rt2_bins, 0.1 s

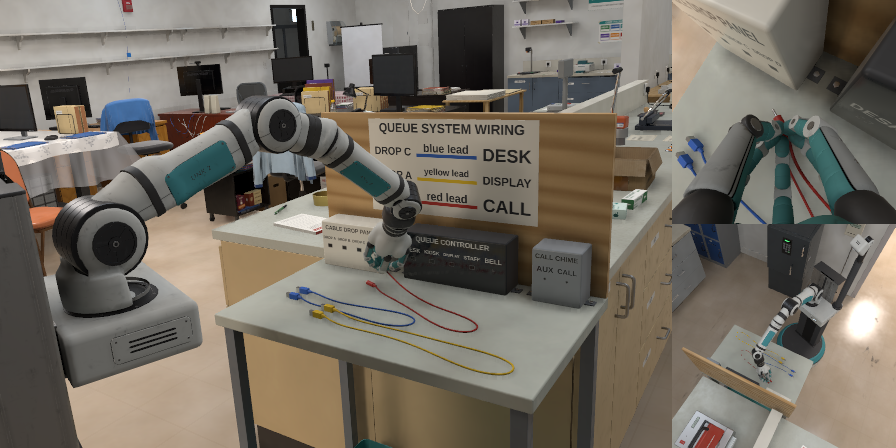R 770 217 917, 15 59 -80, -1 -80 -59, 6, tips 0 -10 145, 10 -4 145, 9 9 146, -8 7 145, -11 -4 145. Base. Camera -148 -998 1467, 52 81 -28, 82 -56 -7

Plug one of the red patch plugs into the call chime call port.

0 128 128 128 128 128 128 255 128 128 128 128 128 128 128 128 128 128 128 128 128 128 128 128 128 128
